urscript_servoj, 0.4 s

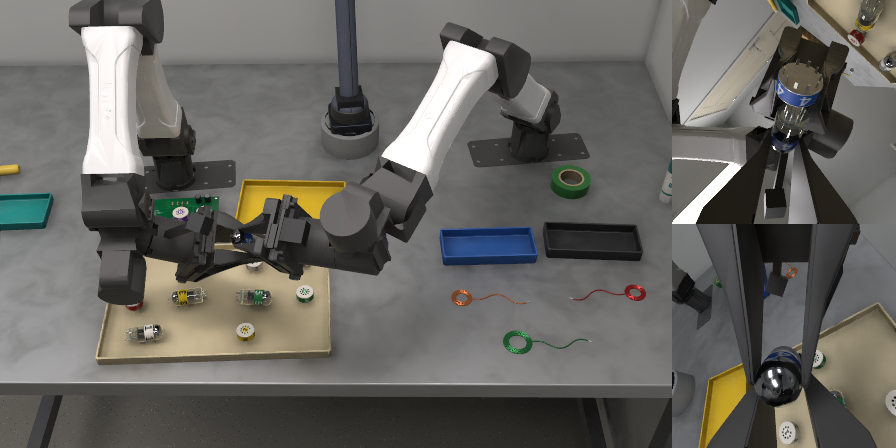R joints -5 16 118 64 29 98, 355 -156 119, -6 89 -46, 90 -15 -41, 24. L joints 39 45 70 -4 17 11, 376 -175 160, -40 -91 -10, 80 -29 -52, 21. Camera 1167 -111 955, -71 5 -70, 9 100 -2
servoj([-0.0921, 0.2782, 2.0576, 1.1138, 0.4986, 1.7049]) # right
rq_move(174) # right
servoj([0.6886, 0.7868, 1.2248, -0.0734, 0.2927, 0.1962]) # left
rq_move(185) # left

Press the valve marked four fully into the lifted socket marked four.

servoj([-0.0921, 0.2782, 2.0576, 1.1137, 0.5002, 1.7055]) # right
rq_move(208) # right
servoj([0.6984, 0.8114, 1.2178, -0.1078, 0.2704, 0.2307]) # left
rq_move(219) # left
